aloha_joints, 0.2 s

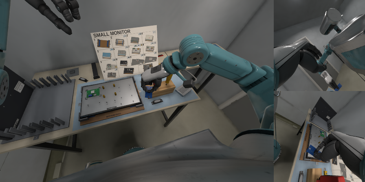R joints 58 57 -49 135 78 -72 5, 364 -142 214, 0 0 -100, 43 90 0, 3, tips 15 33 124, 16 57 125, 6 45 63. L joints 88 14 -36 65 141 -107 -51, 399 60 488, -46 -46 -76, 54 54 -65, 34, tips 15 -22 124, 21 -72 125, 4 -71 125. Torso joints 329. Base. Head -16 54. Camera 130 -19 566, 56 -16 -81, -27 -96 0
[1.540, 0.246, -0.636, 1.132, 2.469, -1.866, -0.897, 0.36, 0.015, -0.022, 0.124, 0.021, -0.072, 0.125, 0.004, -0.071, 0.125, 1.018, 0.993, -0.861, 2.361, 1.358, -1.259, 0.090, 0.03, 0.015, 0.033, 0.124, 0.016, 0.057, 0.125, 0.006, 0.045, 0.063, 0.329, 0.000, 0.000, 0.000, -0.272, 0.951]

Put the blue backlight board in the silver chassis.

[1.539, 0.247, -0.636, 1.135, 2.469, -1.865, -0.896, 0.36, 0.015, -0.022, 0.124, 0.021, -0.072, 0.125, 0.004, -0.072, 0.125, 1.018, 0.983, -0.867, 2.363, 1.338, -1.263, 0.113, 0.00, 0.017, 0.044, 0.121, 0.018, 0.047, 0.122, 0.006, 0.045, 0.063, 0.329, 0.000, 0.000, 0.000, -0.273, 0.951]
